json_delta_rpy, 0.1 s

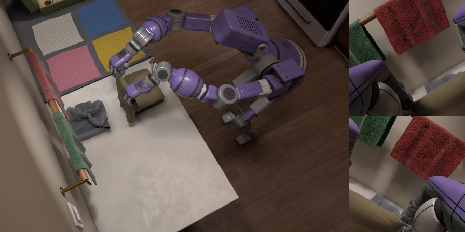R 756 -183 1047, 30 8 -95, 95 -2 30, 4, tips 15 32 124, 21 50 125, 9 51 126, -13 47 122. L 757 -47 1047, 30 -10 -95, -95 2 -30, 3, tips 15 -33 124, 22 -50 126, 5 -51 126, -13 -49 122. Base. Camera 937 712 2415, -21 -39 -90, -88 48 0

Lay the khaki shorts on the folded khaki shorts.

{"right": {"position": {"x": 0.5, "y": -10.4, "z": -1.1}, "rotation": {"roll": 0.0, "pitch": -0.4, "yaw": 0.0}, "grip": 0.00}, "left": {"position": {"x": 0.9, "y": -10.6, "z": -0.9}, "rotation": {"roll": -0.1, "pitch": -0.1, "yaw": 0.0}, "grip": 0.00}}
